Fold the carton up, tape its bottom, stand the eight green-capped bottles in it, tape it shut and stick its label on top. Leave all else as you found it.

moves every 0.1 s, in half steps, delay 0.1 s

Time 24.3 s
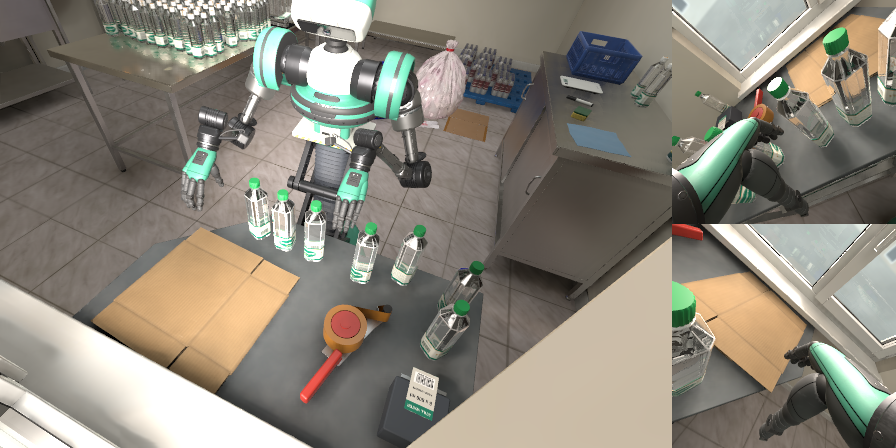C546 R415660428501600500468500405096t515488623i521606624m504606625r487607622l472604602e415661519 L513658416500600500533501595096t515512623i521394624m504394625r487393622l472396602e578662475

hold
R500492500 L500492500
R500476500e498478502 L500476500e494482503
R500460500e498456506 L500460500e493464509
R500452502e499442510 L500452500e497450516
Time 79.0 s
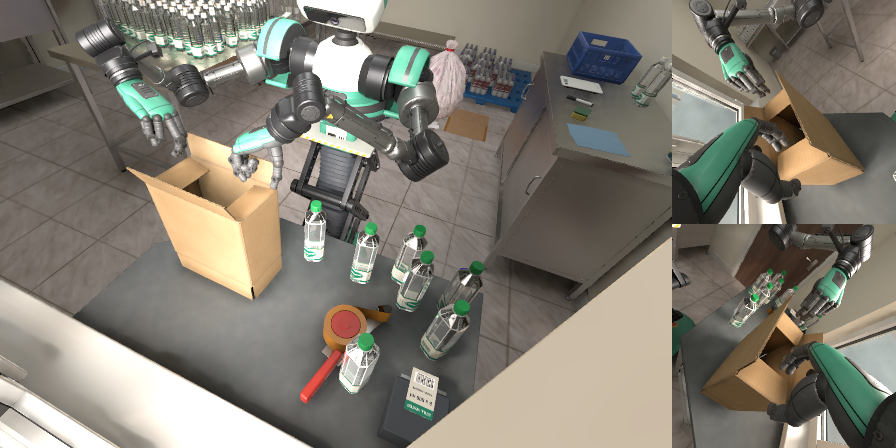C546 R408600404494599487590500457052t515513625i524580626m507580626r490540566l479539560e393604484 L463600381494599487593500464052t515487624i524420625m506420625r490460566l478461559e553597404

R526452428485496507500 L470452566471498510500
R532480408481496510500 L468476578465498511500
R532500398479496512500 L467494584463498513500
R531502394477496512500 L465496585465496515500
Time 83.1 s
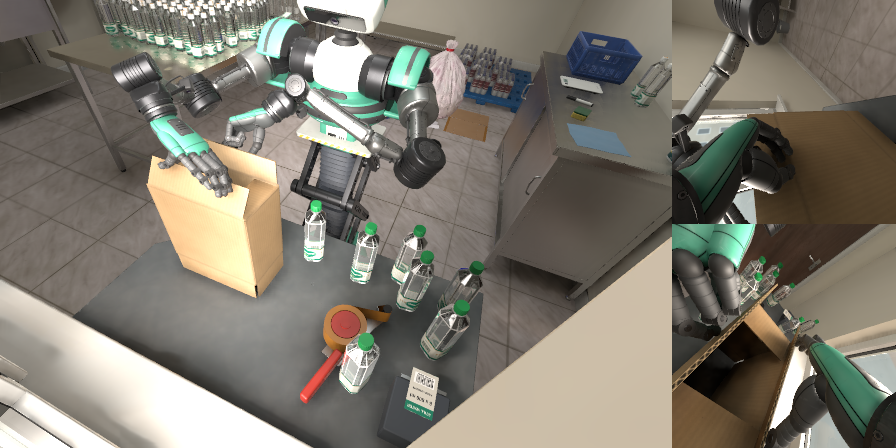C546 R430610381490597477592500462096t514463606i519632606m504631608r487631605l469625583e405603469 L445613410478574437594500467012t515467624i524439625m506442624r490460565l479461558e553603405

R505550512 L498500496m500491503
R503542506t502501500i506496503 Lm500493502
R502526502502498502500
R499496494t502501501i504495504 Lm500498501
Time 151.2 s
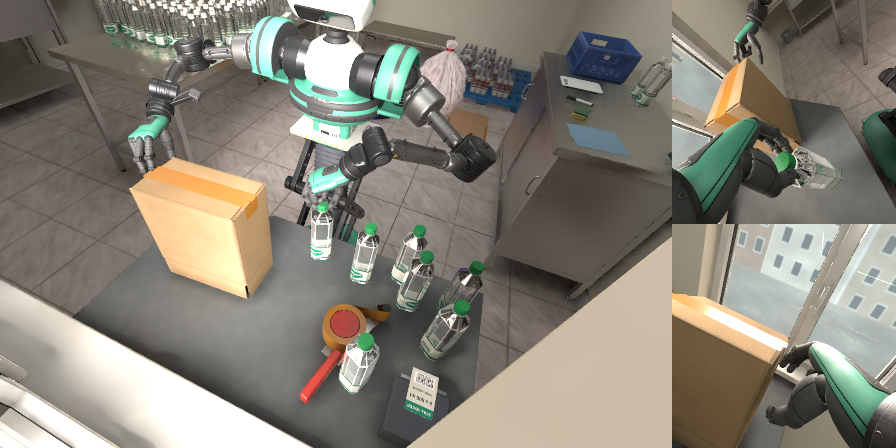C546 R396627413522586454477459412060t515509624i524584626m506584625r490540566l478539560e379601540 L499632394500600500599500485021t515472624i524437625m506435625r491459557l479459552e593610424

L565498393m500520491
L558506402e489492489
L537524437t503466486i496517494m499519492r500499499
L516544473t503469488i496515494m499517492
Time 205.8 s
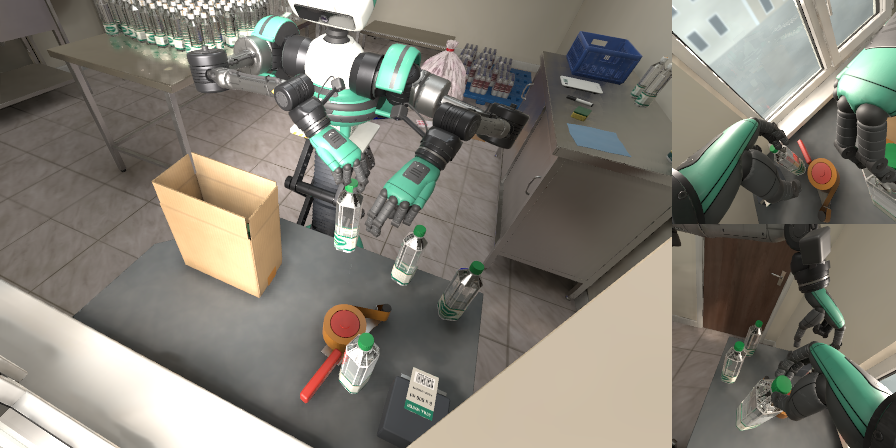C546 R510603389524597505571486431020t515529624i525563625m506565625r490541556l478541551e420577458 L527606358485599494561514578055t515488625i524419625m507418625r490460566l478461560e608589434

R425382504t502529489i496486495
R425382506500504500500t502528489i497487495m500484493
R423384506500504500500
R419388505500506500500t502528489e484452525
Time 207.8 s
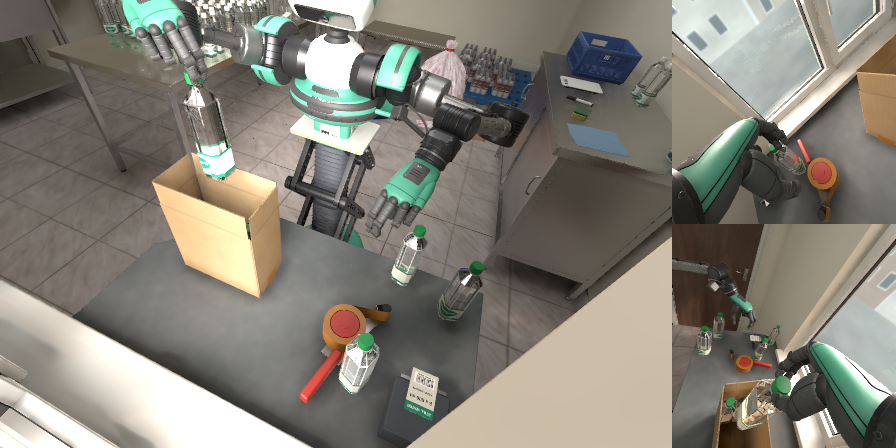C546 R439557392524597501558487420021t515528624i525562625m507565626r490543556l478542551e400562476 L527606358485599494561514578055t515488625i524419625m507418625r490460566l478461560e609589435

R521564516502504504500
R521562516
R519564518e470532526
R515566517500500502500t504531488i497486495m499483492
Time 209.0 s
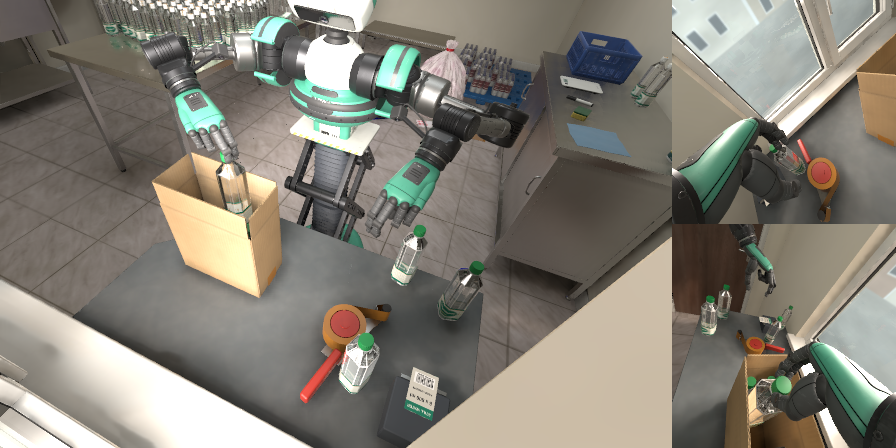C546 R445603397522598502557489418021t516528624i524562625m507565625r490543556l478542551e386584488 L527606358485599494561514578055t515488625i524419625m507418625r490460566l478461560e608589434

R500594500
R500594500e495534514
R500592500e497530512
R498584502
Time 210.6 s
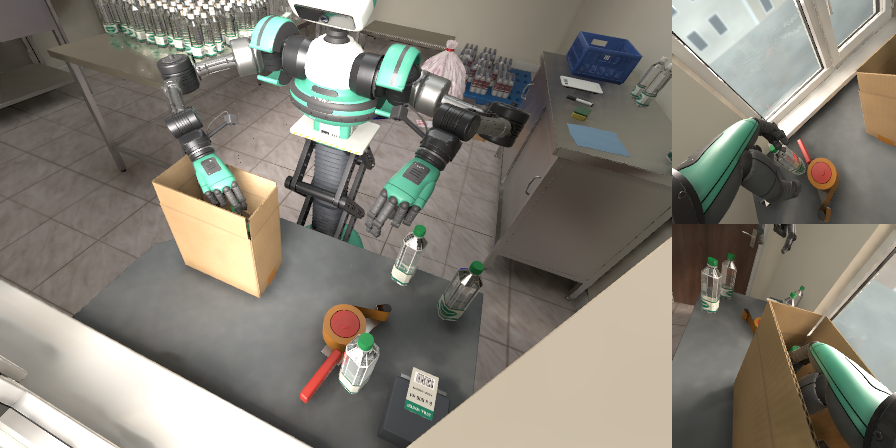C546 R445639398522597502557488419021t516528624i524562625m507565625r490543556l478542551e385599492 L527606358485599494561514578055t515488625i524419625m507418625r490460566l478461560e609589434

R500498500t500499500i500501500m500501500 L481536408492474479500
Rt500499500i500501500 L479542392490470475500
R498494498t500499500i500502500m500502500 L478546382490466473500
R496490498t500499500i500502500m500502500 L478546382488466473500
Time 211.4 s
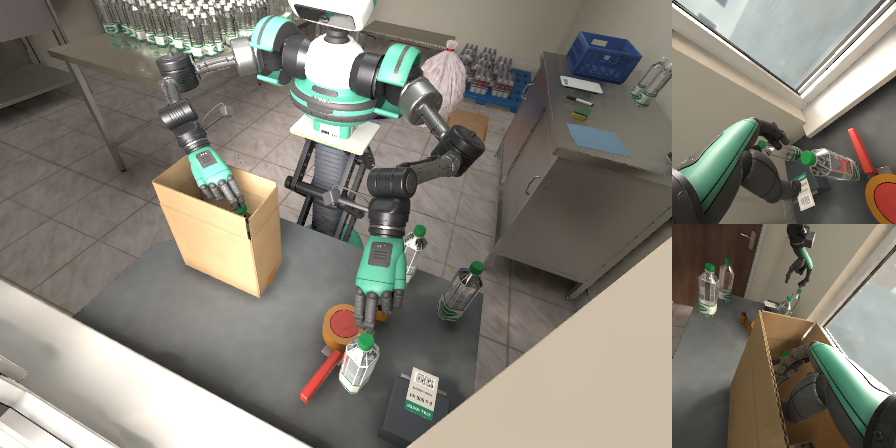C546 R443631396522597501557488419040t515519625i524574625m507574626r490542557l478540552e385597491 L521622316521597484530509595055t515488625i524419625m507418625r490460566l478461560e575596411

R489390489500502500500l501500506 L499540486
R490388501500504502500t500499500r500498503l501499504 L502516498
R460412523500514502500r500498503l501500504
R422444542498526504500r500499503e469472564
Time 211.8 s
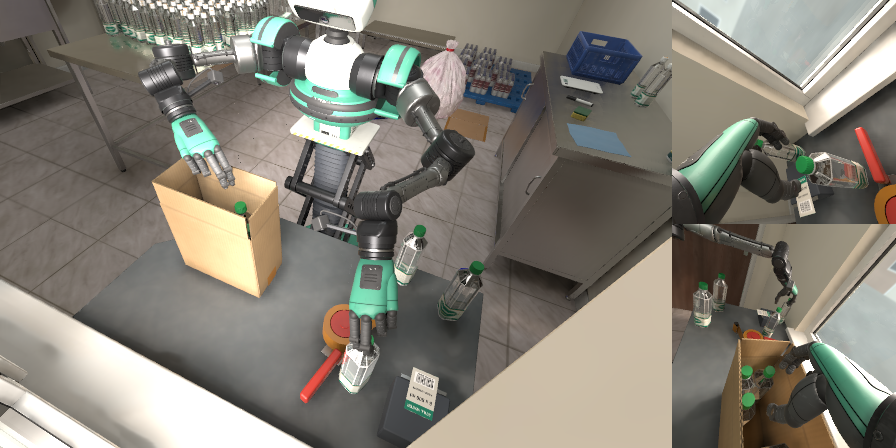C546 R440610394521598501555489417054t515512625i523581625m507581626r490540562l479539558e386589488 L521629313524596483527511596055t515488625i524419625m507418625r490460566l478461560e570599409

R391476553498536504500e460484591
R381490558498540504500r500501501e463490603
R381500560500542504500r500501501
R381500560498542506500r500501501
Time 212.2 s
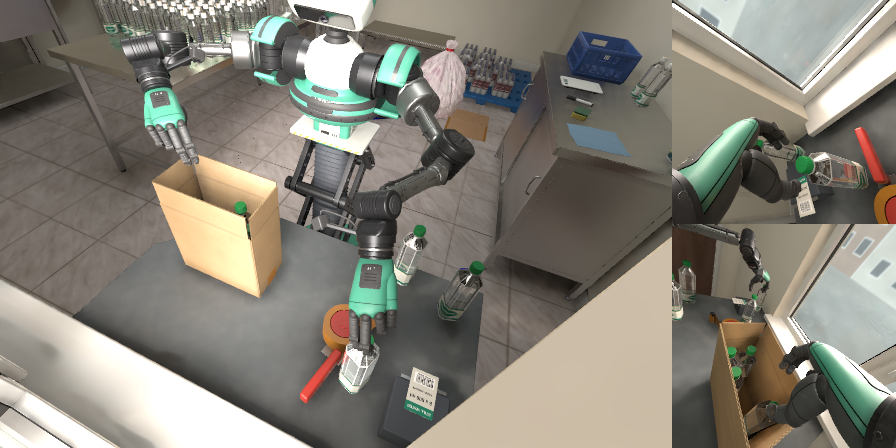C546 R419606404518598494533488407054t515512625i523581625m507581626r490540565l479539559e379585504 L520629313524596483527511596055t515488625i524419625m507418625r490460566l478461560e570599410

R383498559498540506500
R383498559500540506500r500500501
R383498559500540504500 L500498500
R385498557498540504500
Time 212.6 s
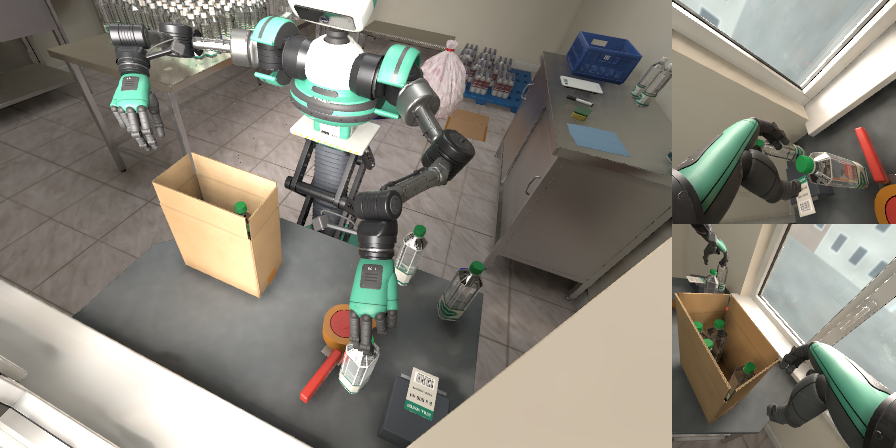C546 R395605415512599488506488401054t515512625i523581625m507581626r490540566l479539559e376585523 L520629313524596483527511596055t515488625i524419625m507418625r490460566l478461560e570599410

R402500548498534504500
R425500538500526504500
R458500521500514504500
R483500507500506502500
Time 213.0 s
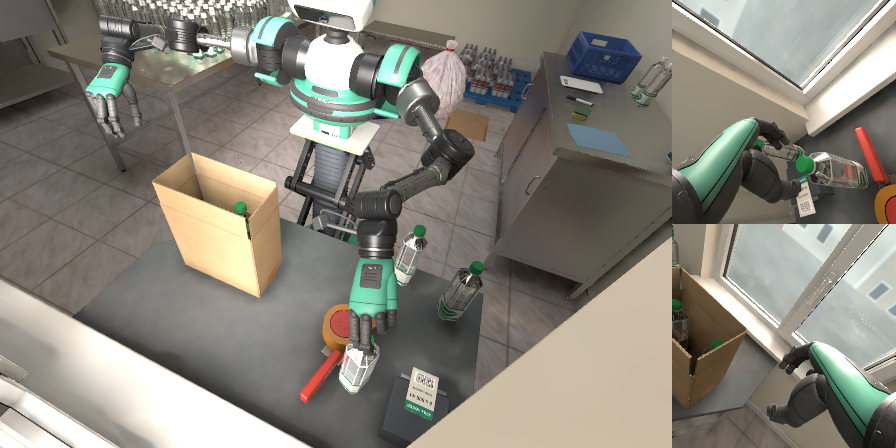C546 R377605424507599485485486402054t515512625i523581625m507581626r490540566l479539559e377586535 L520629313524596482527511596055t515488625i524419625m507418625r490460566l478461560e570599410

hold
hold
hold
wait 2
R502500500
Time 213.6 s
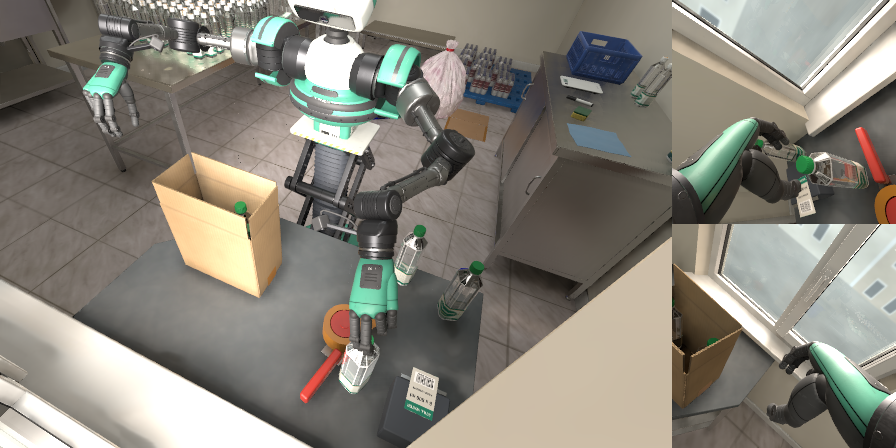C546 R376606424507599485484486402054t515512625i523581625m507581626r490540566l479539559e377586536 L520629313524596482527511596055t515488625i524419625m507418625r490460566l478461560e570599410

hold
R502500502
hold
hold
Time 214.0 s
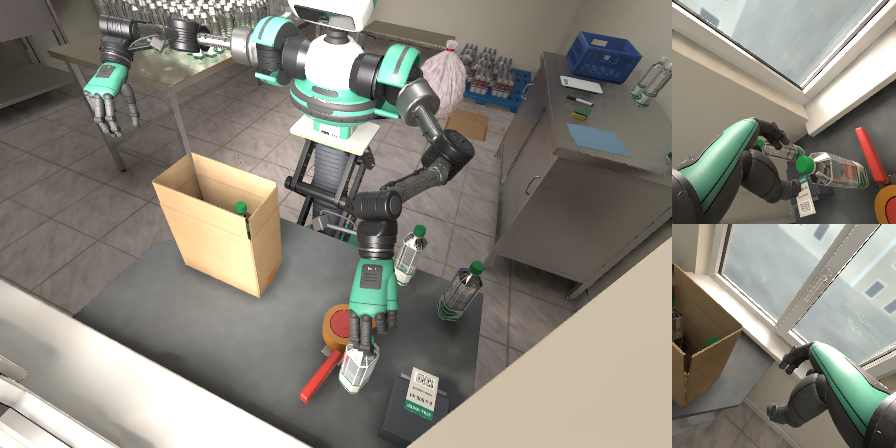C546 R376606424507599485484486402054t515512625i523581625m507581626r490540566l479539559e377586537 L520629313524596483527511596055t515488625i524419625m507418625r490460566l478461560e570599410

R500498500
L500512500500502500500t500496500i500506500m500506500
L498534500500506500500t500490500i500511500m500511500
L498552500500508500500t500489500i500512500m500512500
L498556500500510500500t500489500i500513500m500512500
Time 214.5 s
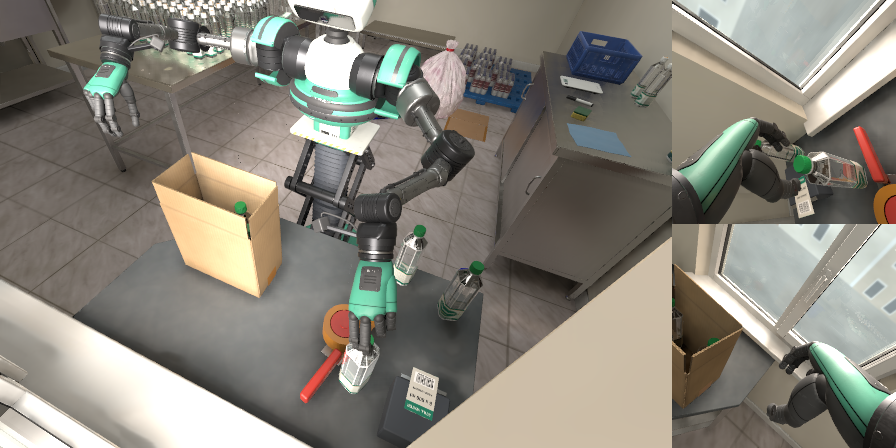C546 R376606424507599485484486402054t515512625i523581625m507581626r490540566l479539559e377586537 L520632313523596482528511595046t515484625i524424626m507424626r490460566l478461560e570600410

L498544500t500489500i500511500m500511500
L498522500500504500500t500490500i500506500m500506500
Lt500499499m500502499
Lt502487496i499507498m499509496r500500499l501499499
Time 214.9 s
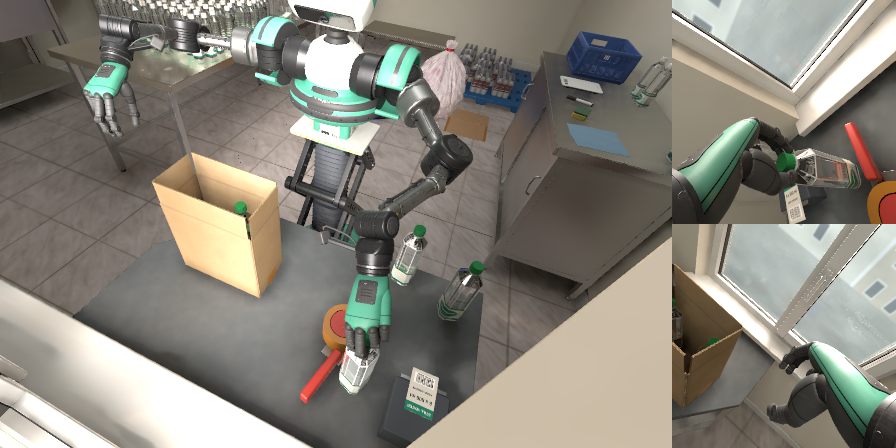C546 R376605424507599485484486402054t515512625i523581625m507581626r490540566l479539559e377586537 L520640313523596481533511594024t515474625i524437626m507434627r490460566l478461560e571603411

Lt503474490i498513495m499515493r500500497l501500497
Lt504465485i497517493m499519491l501499497
Lt503473490i497512495m499515493r500500497
Lt503476491i498511496m499514494r500500497l501499497
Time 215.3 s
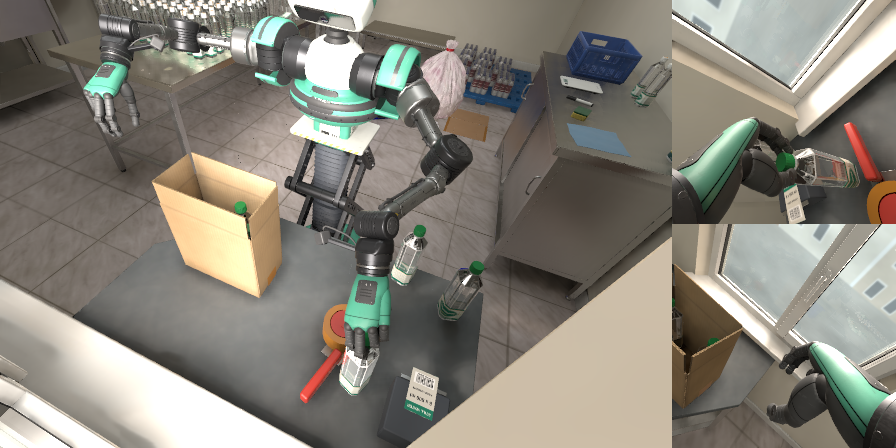C546 R376606424507599485484486402054t515512625i523581625m507581626r490540566l479539559e377586537 L520640313523596481533511594020t515472624i524438625m506434625r490460563l479461557e571603411

hold
L502500500r500500497l500500498
L500484500t502476492r500499497l500500498
L498454504e502478496
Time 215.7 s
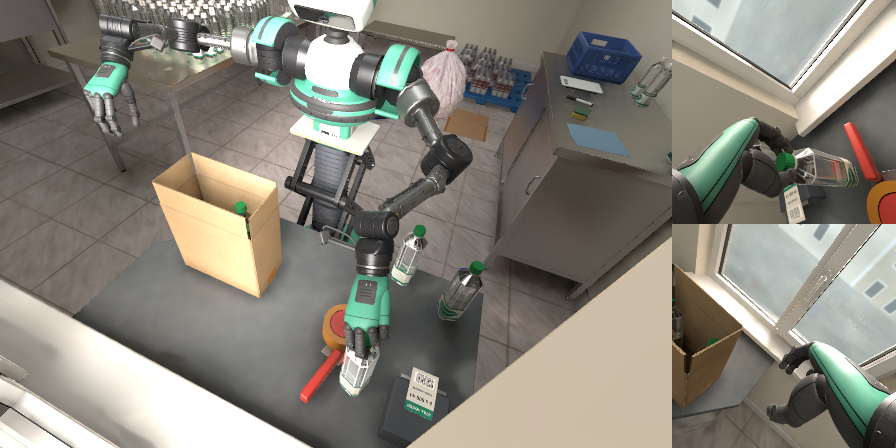C546 R376606424507599485484486402054t515512625i523581625m507581626r490540566l479539559e377586537 L520640313523596481533511594021t515472624i524438625m505434625r490460561l479460554e571603411

L483420515500506500500t502474491i497512496m500515494r500499497l500499498e502468494
L463394535500516500500t502471489i497514495m500516493l500499498e508464497
L445386554500522500500t502468487i497515494m500517492r500499498e506470499
L439382559500524500500t502467486i497516494m500518492l500499499e502466498
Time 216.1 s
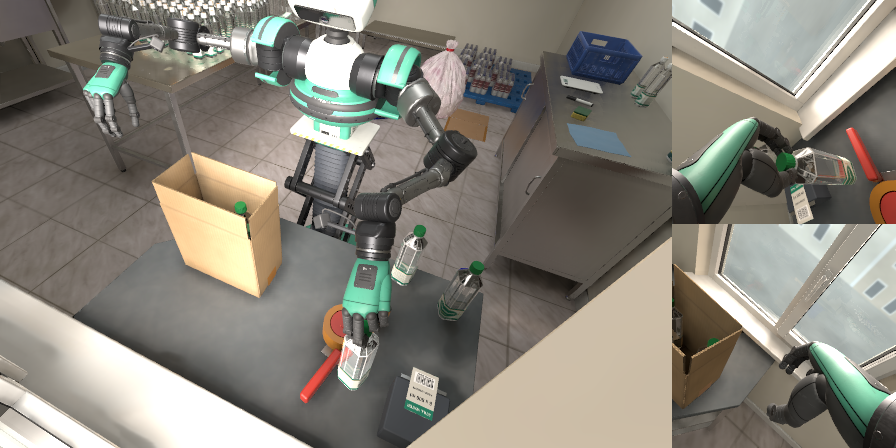C546 R376606424507599485484486402054t515512625i523581625m507581626r490540566l479539559e377586537 L517629315522596481537510592021t516472624i524438625m506435625r490459557l478459552e572598410

L439384559500524500500r500499499e491462493
L439388559500526500500m499517492r499499499e487462493
L439388559500526500500
L439386559500526502500
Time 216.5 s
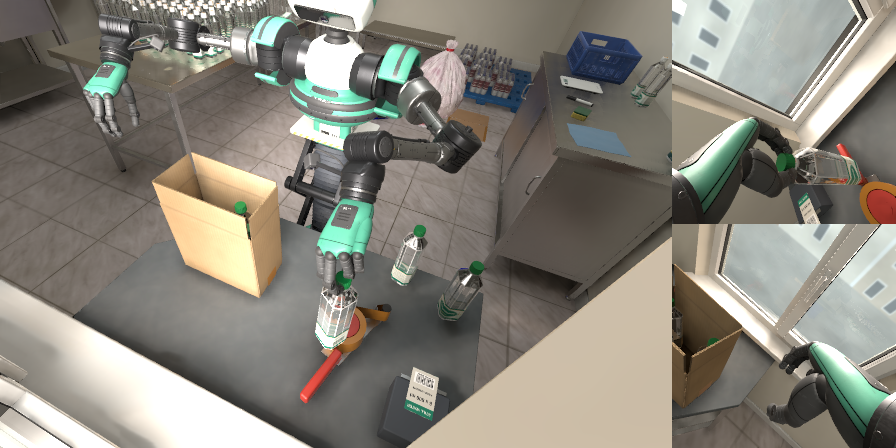C546 R376606424507599485484486402054t515512625i523581625m507581626r490540566l479539559e377585537 L505607327519595477552511585021t516472624i523438625m507435625r490458556l478458551e571592409

L439386559500526500500t502469487i498515494r500499500
L439388559502526500500
L437390561502526500500
L437392563500526500500
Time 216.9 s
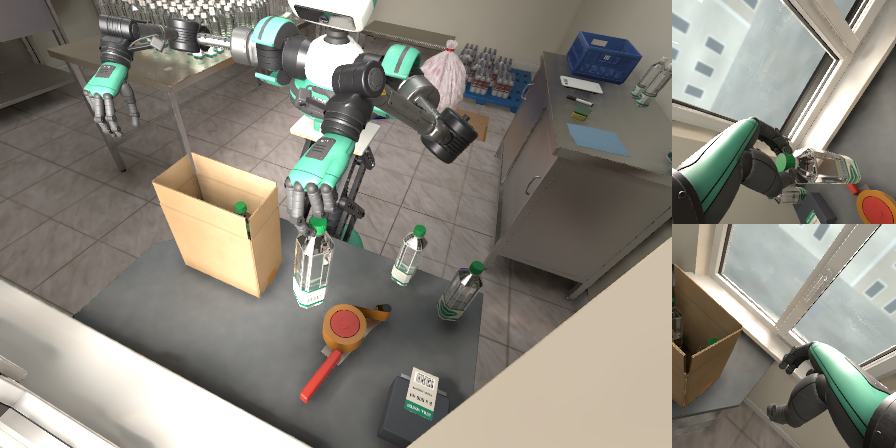C546 R376606424507599485484486402054t515512625i523581625m507581626r490540566l479539559e377586537 L492585338514596474567510574020t516472624i523438625m506435625r490457556l478458551e564584407

L432402569500528500500e452446502
L424416574500532500500e450450504
L415434583500536500500e452464504
L408456589500538502500t501469487e448480504
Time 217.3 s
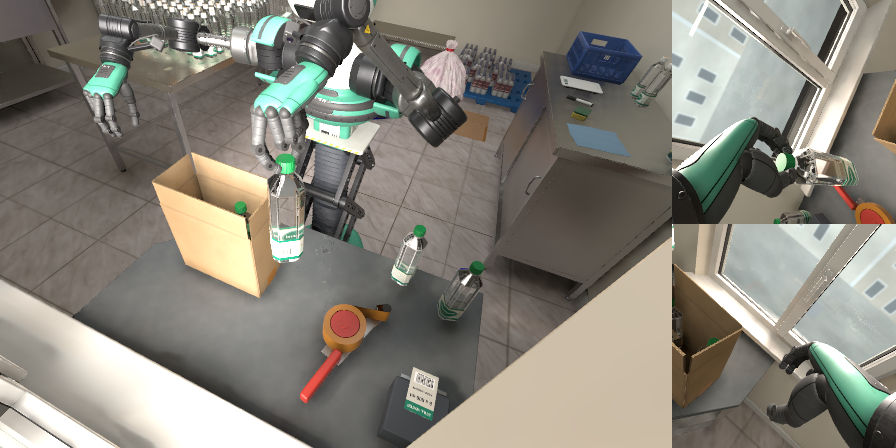C546 R376605424507599485484486402054t515512625i523581625m507581626r490540566l479539559e377585537 L479566352509596472580510559020t516472624i523438625m506435625r490457556l478458551e554573407

L404468590500538502500e447486506
L404478592500540500500e445486508
L404480594500540500500e443484511
Re498498500 L406482595500540502500
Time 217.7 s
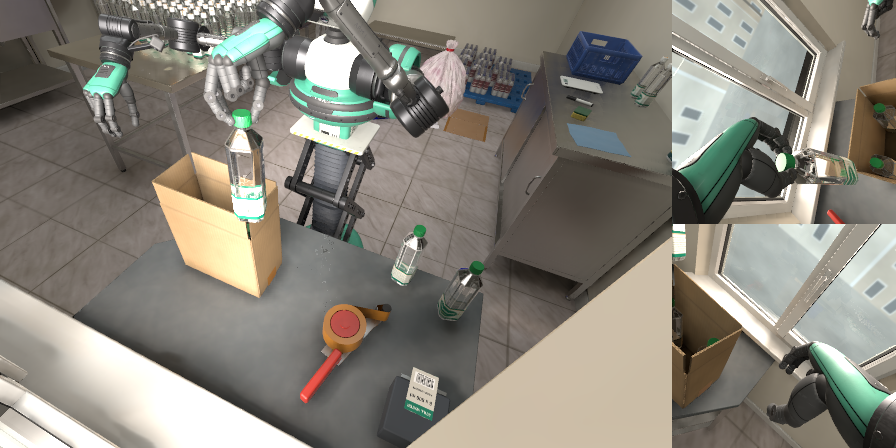C546 R376606424507599485484486402054t515512625i523581625m507581626r490540566l479539559e377585537 L460560369501596471593510536020t515472624i523438625m506435625r490457556l478458551e543570408

L415486585500536502500
L428482570500532502500
L452490548500522500500
hold
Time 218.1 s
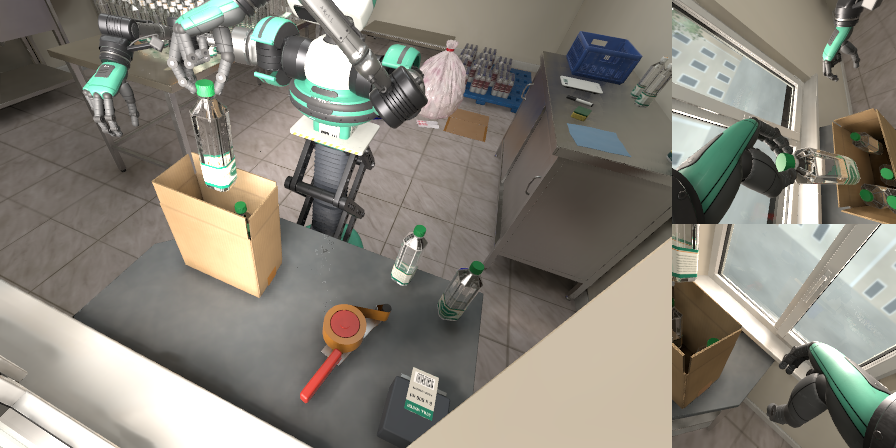C546 R376606424507599485484486402054t515512625i523581625m507581626r490540566l479539559e377585537 L440557388493596471599510509020t515472624i523438625m506435625r490457556l478458551e530567412

hold
L504496498
Lt500469488
L500500502
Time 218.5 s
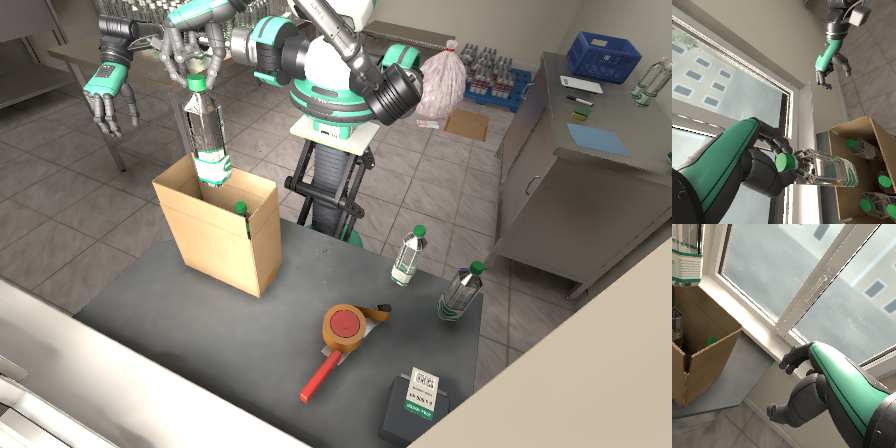C546 R376606424507599485484486402054t515512625i523581625m507581626r490540566l479539559e377585537 L439557389492596471599510507020t515472624i523438625m506435625r490457556l478458551e530567412

L504522500500502500500
L508548495500504498500
L511566489i498513495
L509568487500502496500
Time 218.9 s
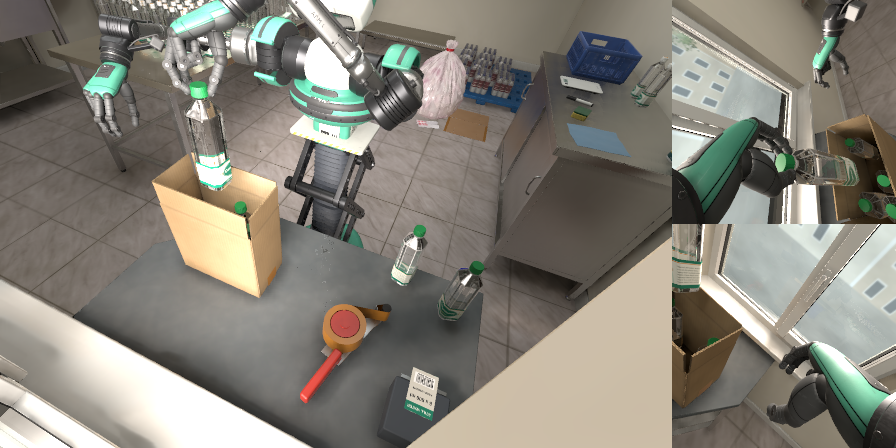C546 R376606424507599485484486402054t515512625i523581625m507581626r490540566l479539559e377585537 L440561388492596472599510506020t514472624i523439625m506435625r490457556l478458551e532570410

L505568486
L501566486
L499568486t502470488
L499570488
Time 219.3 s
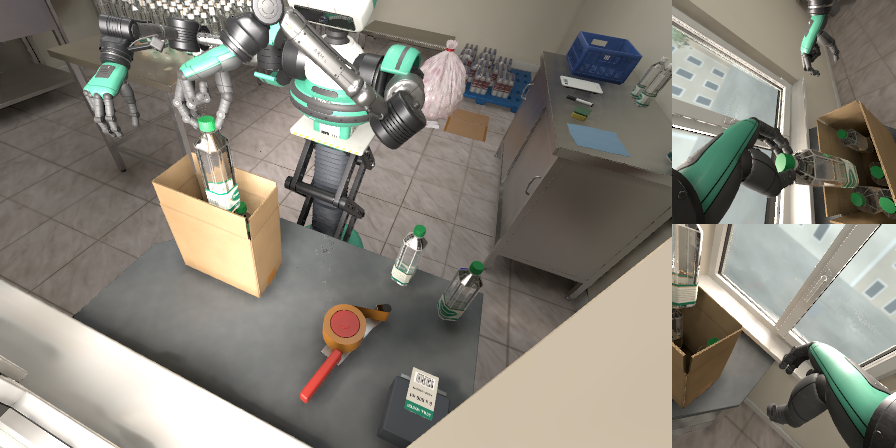C546 R376606424507599485484486402054t515512625i523581625m507581626r490540566l479539559e377585537 L441576385494596472600508505020t514472624i523439625m506435625r490457556l478458551e536579408

L501580492
L502588496e528548496
L502592500e530550498
L502592502e526548500
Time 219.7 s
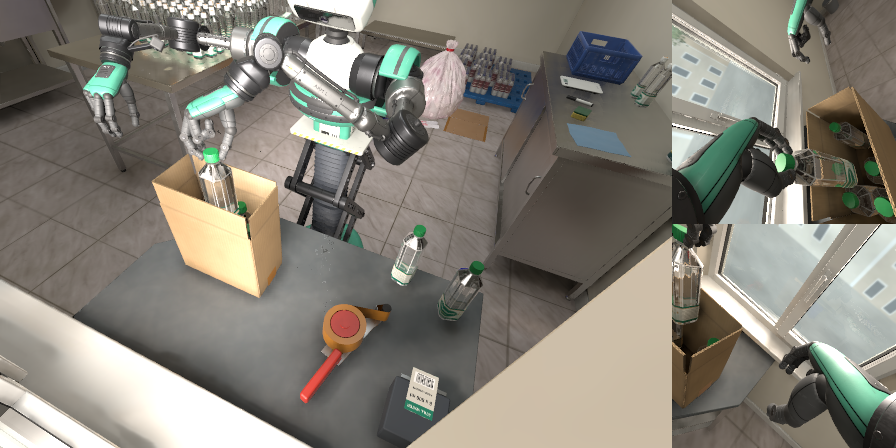C546 R376606424507599485484486402054t515512625i523581625m507581626r490540566l479539559e377585537 L440595383494596472600508505021t514472624i523439625m506435625r490457556l478458551e541591407

L500594502498502500500e524550502
L502592502
L502592504
L504592504
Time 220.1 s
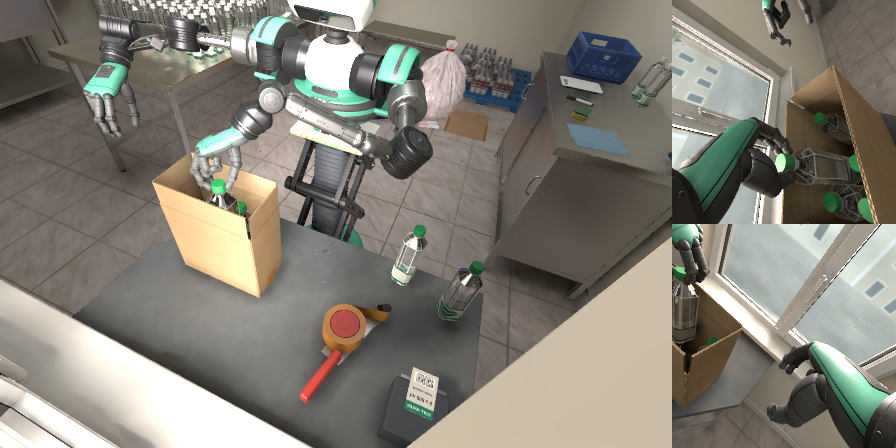C546 R376606424507599485484486402054t515512625i523581625m507581626r490540566l479539559e377585537 L440612383493595471600508504021t514472624i523439625m506435625r490457556l478458551e545599407

L503590506498500502500
L503584506
L504566504
L502548502
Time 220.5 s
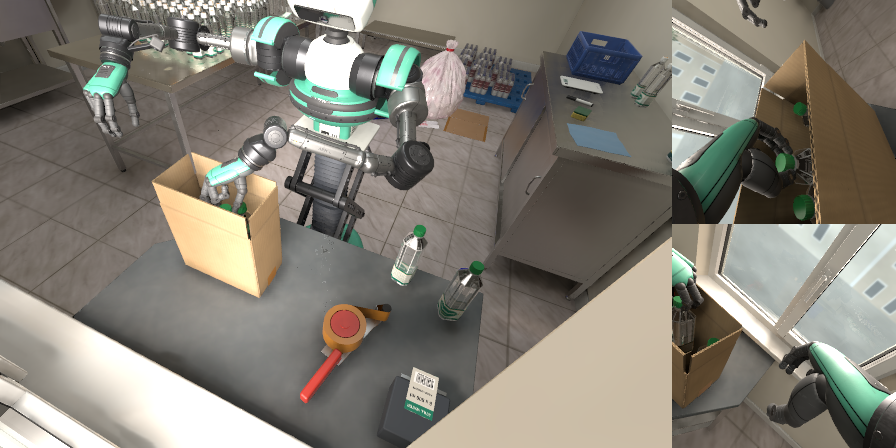C546 R376606424507599485484486402054t515512625i523581625m507581626r490540566l479539559e377585537 L441630384492595470599509504021t514472624i523439625m506435625r490457556l478458551e549609409

L502532502498500500500
L500524502
L502512500
Lt503469488
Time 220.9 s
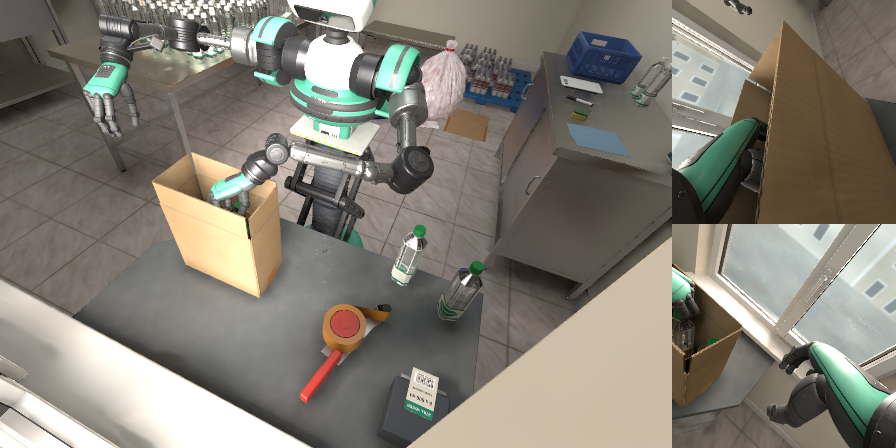C546 R376606424507599485484486402054t515512625i523581625m507581626r490540566l479539559e377585537 L441639384492595470599509504021t514472624i523439625m506435625r490457556l478458551e550612410

hold
hold
hold
Re498508496 Le500498500
Re500516494
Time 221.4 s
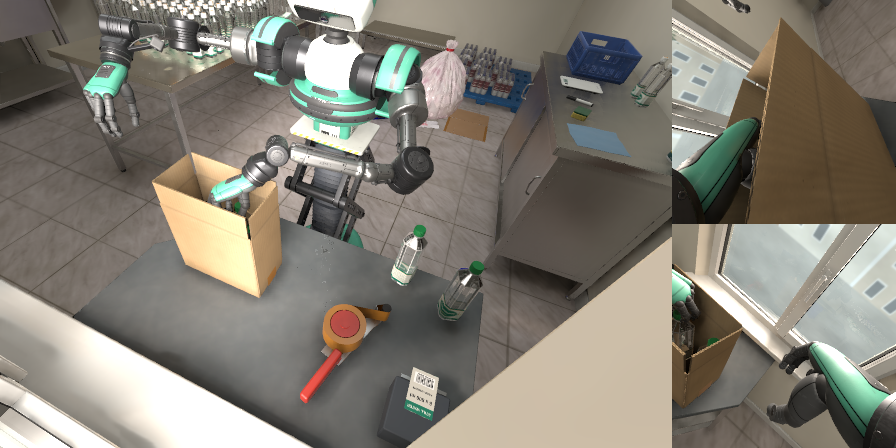C546 R376606424507599485484486402054t515512625i523581625m507581626r490540566l479539559e377585537 L441639384492595470599509504020t514472624i523439625m506435625r490457556l478458551e550613411

Re499520490
Re499522492 Le500496498
Re499524488
Re501524492
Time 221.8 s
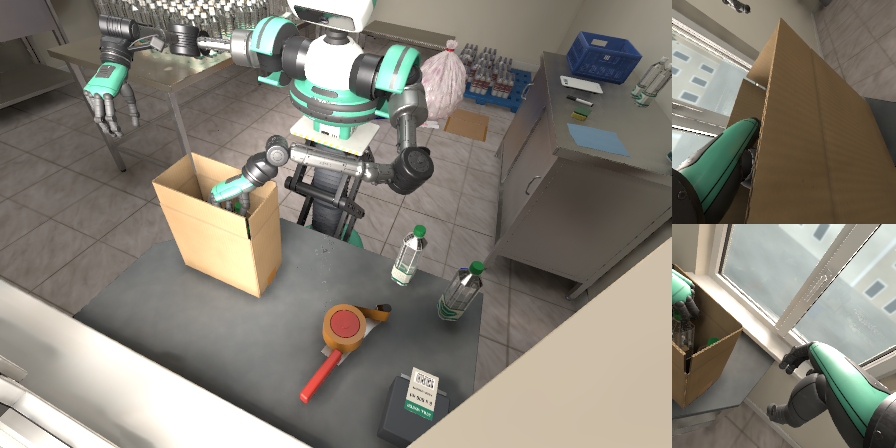C546 R376606424507599485484486402054t515512625i523581625m507581626r490540566l479539559e377589535 L441639384492595470599509504020t514472624i523439625m506435625r490457556l478458551e550613410

R502500500e499526484 L500500502
Re501532484
Re502540478
Re504544476 L502498500
